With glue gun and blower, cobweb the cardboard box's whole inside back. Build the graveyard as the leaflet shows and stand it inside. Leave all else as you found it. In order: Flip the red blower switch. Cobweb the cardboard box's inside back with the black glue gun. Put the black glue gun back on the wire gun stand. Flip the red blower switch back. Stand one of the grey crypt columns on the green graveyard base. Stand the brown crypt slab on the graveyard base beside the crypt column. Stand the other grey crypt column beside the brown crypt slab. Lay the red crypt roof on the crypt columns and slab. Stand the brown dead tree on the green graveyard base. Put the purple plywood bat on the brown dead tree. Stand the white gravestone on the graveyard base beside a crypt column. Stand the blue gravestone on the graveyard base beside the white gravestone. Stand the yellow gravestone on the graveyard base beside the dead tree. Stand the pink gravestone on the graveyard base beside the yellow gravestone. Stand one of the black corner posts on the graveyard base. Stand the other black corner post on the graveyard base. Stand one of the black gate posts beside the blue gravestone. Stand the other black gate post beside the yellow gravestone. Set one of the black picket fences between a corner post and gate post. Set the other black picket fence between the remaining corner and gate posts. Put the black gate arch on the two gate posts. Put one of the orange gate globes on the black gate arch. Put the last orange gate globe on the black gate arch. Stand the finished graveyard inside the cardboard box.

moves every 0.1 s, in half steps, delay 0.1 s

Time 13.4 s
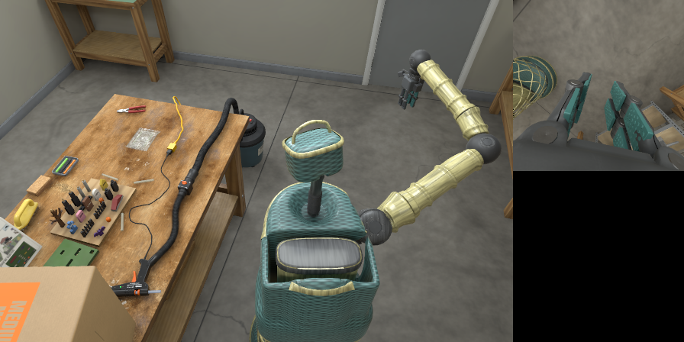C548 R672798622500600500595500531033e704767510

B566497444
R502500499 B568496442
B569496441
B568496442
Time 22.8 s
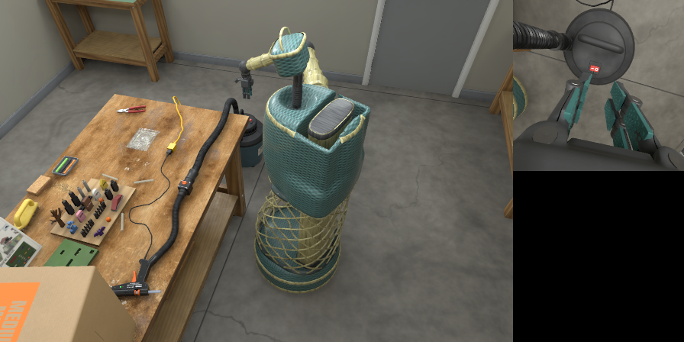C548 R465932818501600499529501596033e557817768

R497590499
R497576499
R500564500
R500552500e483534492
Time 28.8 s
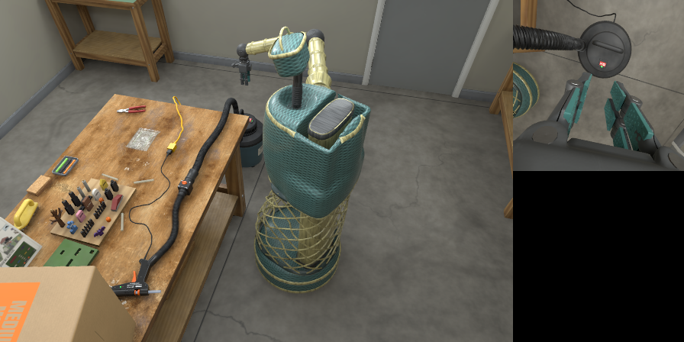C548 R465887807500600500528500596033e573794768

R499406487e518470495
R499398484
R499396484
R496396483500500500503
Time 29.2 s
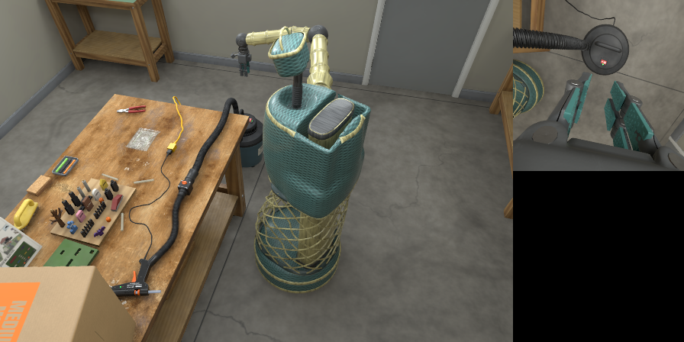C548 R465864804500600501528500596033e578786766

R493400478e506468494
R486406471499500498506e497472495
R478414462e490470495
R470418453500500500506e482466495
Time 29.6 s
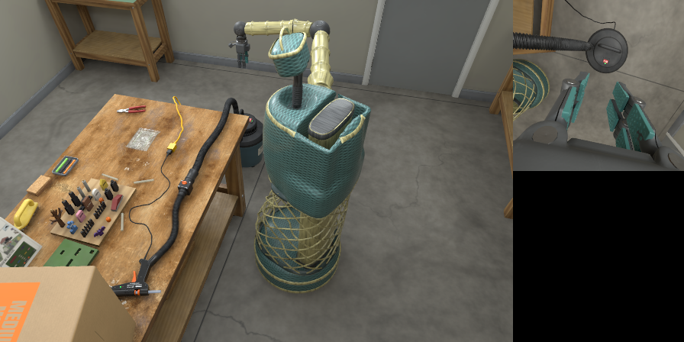C548 R462844798500600500528500596040e578779765

R461424444500502500500e478470495
R456430436500502500506
R452436433
R448436431499500498507
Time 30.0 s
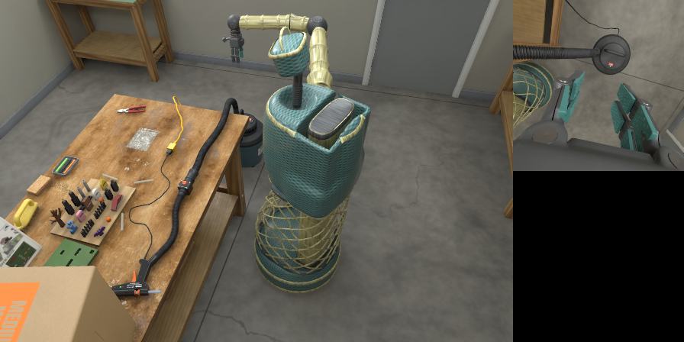C548 R454828785500600501529499596053e573772764

R449436428e454466492
R449436428498502501506e456468491
R450438430e455466489
R449436428500502500506e451462487
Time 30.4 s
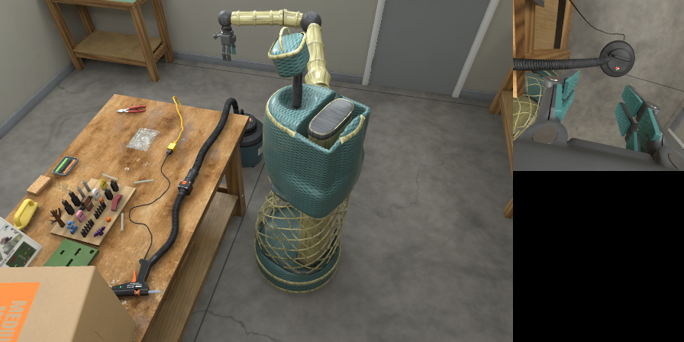C548 R444817772500600500530500595067e565766762

R449438428e450462485
R448440431500500500505e450462482
R453442435498500501500e452464481
R459448441498502501503e455468482
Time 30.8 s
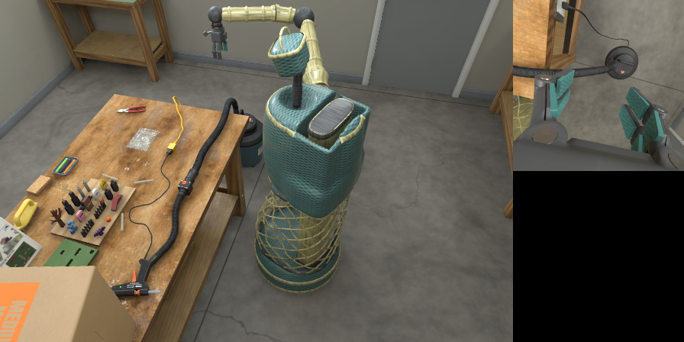C548 R433803757500600501530499595079e555757759

R465458454e463474483
R472466464e470480486
R481476474
R489486483
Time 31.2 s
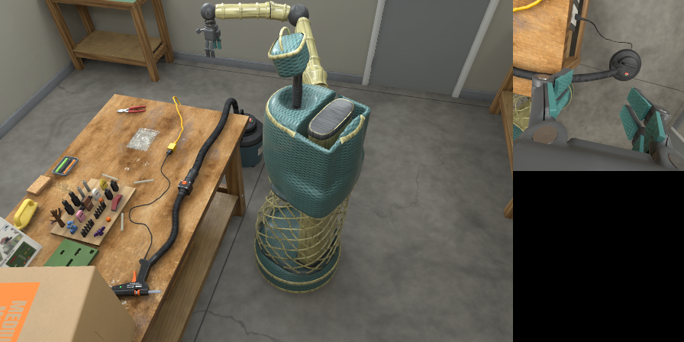C548 R426795747500600500532500595083e547751755

hold
hold
R500500500
hold
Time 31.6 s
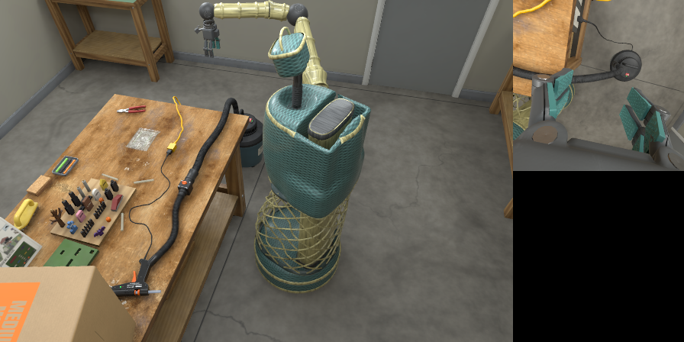C548 R425794746499600500531500595083e545750754

hold
B500500503
B501500509
B503500515
B504500521
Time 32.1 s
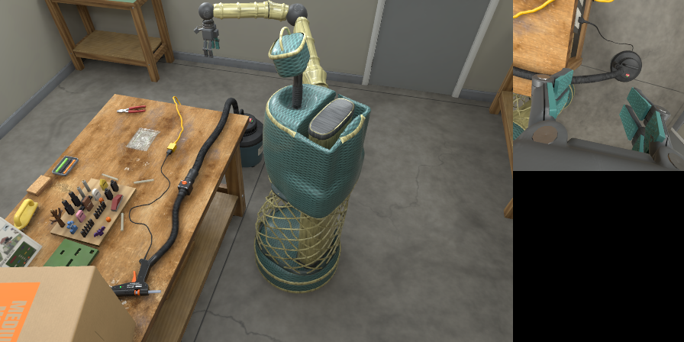C548 R423793744499600500530500595083e541750754

R496500498 B504500528
B505500534
B506500540
B507500545
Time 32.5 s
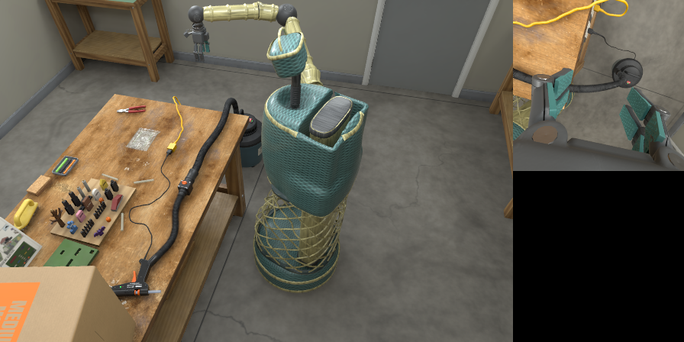C548 R410793735499600500523500597083e528750755

R498502497 B507500551
R498500497 B508500556
B509501560
B510501565
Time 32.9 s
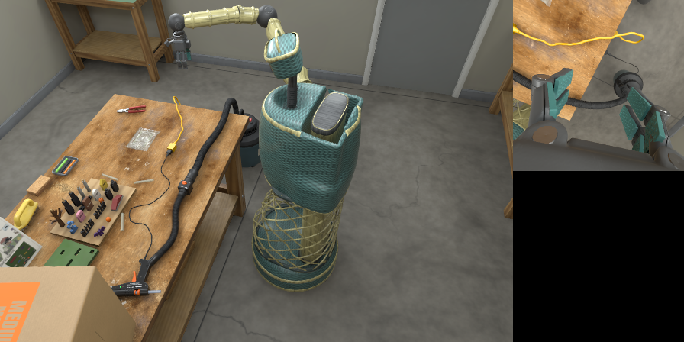C548 R386794715499600500508500600083e500750752

B511501569
B511501572
B511501576
R500498496 B512501579
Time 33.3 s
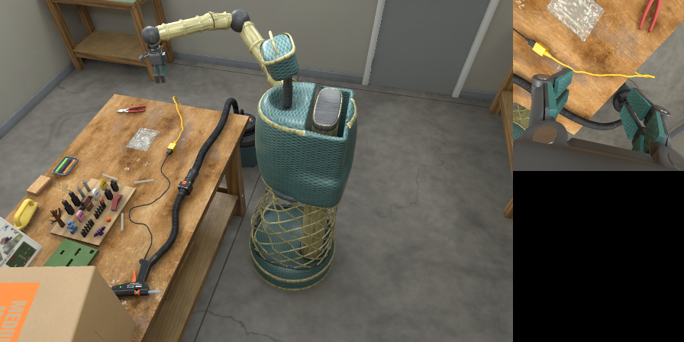C548 R358794683500600500487500599083e463750742

B513501580
B513501583
B513501585
B513501586
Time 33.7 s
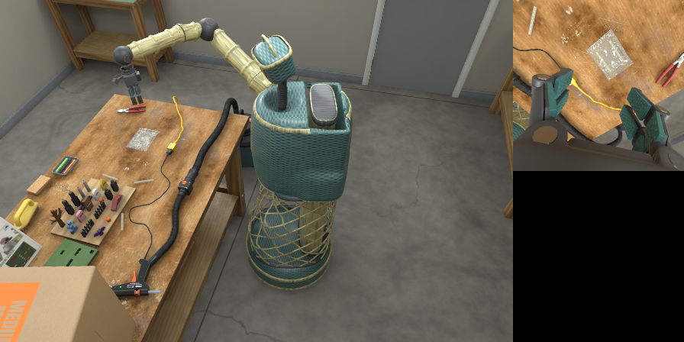C548 R333794631500600500461500592083e412750712

B513501585
B512501585
B513501585
B513501584
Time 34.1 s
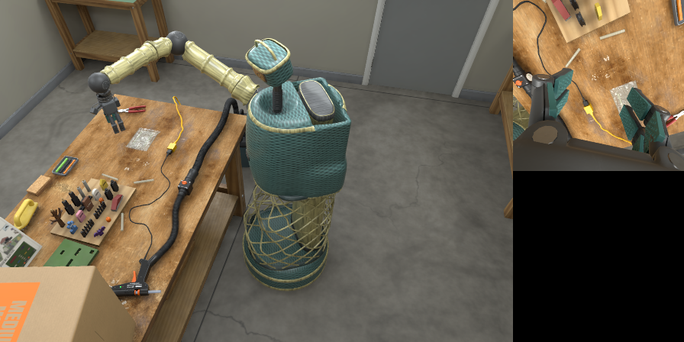C548 R323794579500600500439500579083e379750678

B513501584
B512501581
B512501578
B511501576
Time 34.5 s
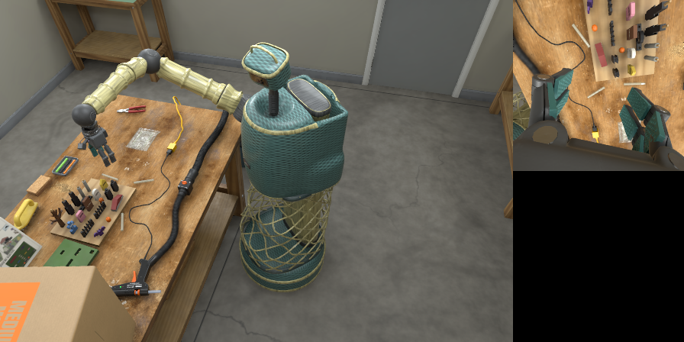C548 R326794533500600500423500564083e361750648

B511501573
B510501569
B510501565
B509501560
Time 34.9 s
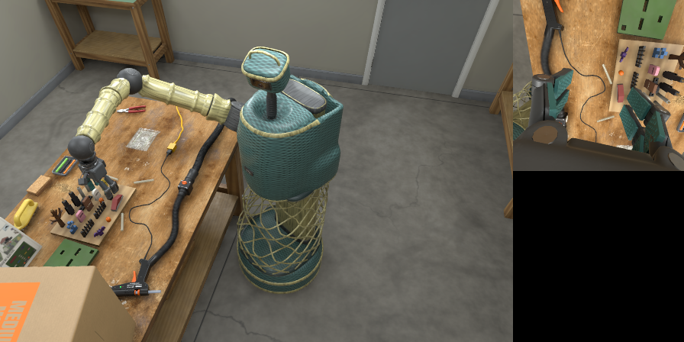C548 R338794489500600500411500545083e348750609

R501500502 B508501555
B508501550
B507501545
B506501539
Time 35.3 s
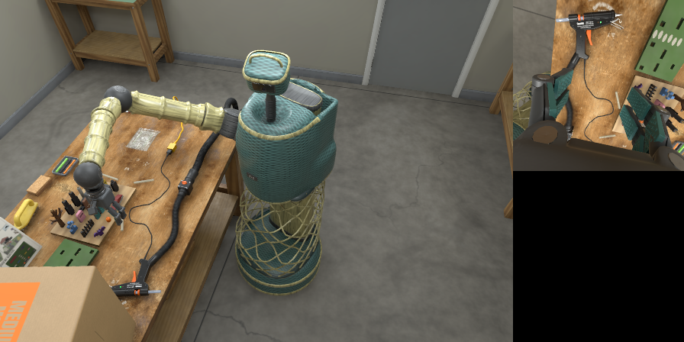C548 R356794455500600500404500528083e343750571

B505501534
R499498503 B504501527
R499498503 B503501521
B502501515
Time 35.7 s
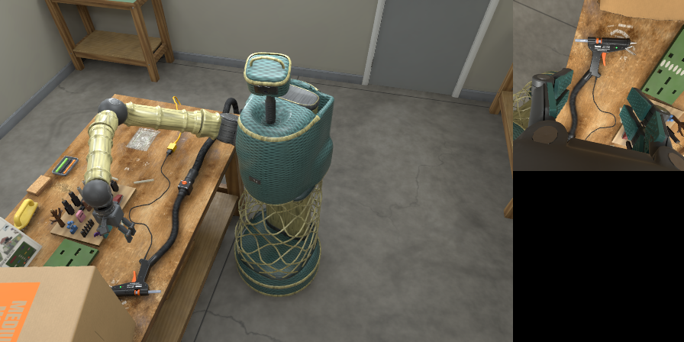C548 R366794440500600500402500520083e343750558

R499498503 B501501509
hold
hold
hold
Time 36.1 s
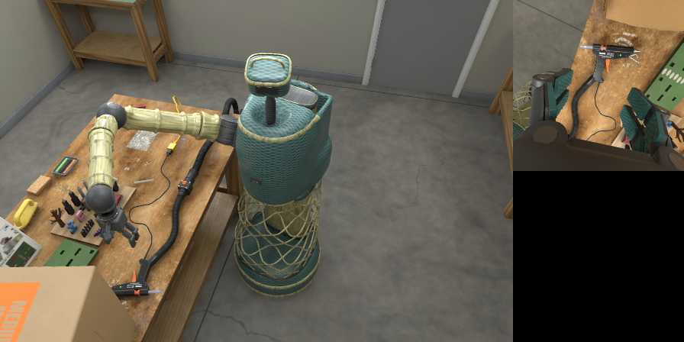C548 R370793436500600500401500517083e343750553

hold
R500508500 B500500500
R500520500
R498536501
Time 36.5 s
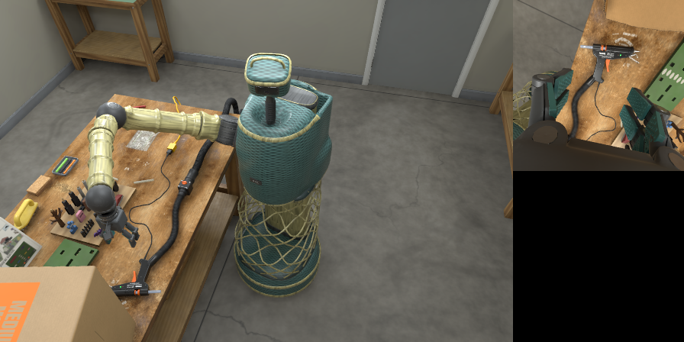C548 R369795436500600499401500517083e343751553

R497552502
R495572503500498500500e483532504
R495586503e481540503
R493596504e482542502
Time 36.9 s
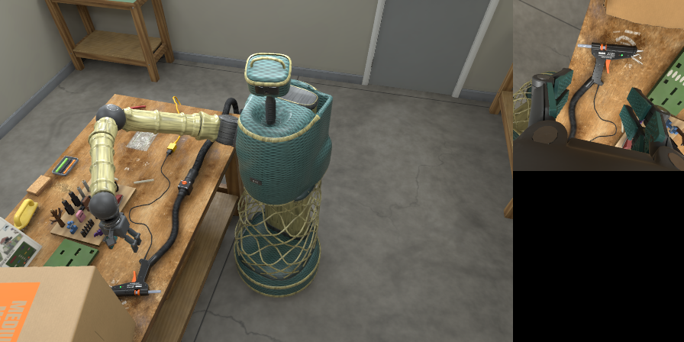C548 R369808436500600500401500516083e340757554

R493598504e483540504
R493598504500498500500e484540501
R493600504e486538500
R493598504500498500500e487538499
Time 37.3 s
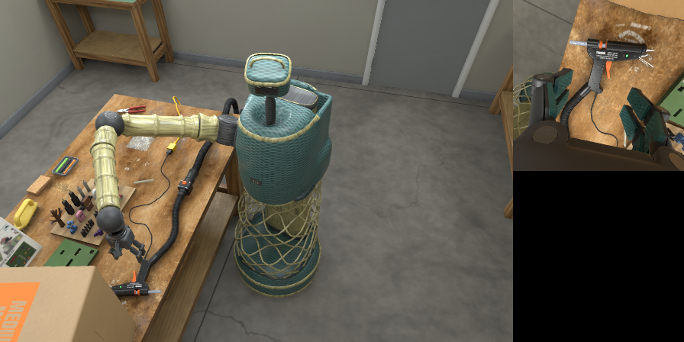C548 R367826437500600500401500515083e337763554

R493592504e489538498
R496576505e490532499
R498562504e493524497
R498540501e495520496
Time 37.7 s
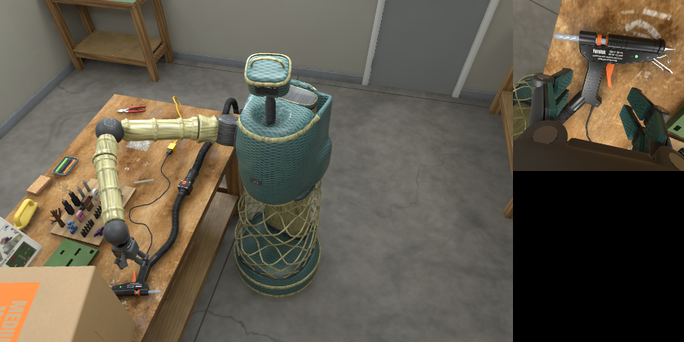C548 R365846438500600500401500514083e335771553

R500524500
R500510500500498500500
hold
R503500501500500500500
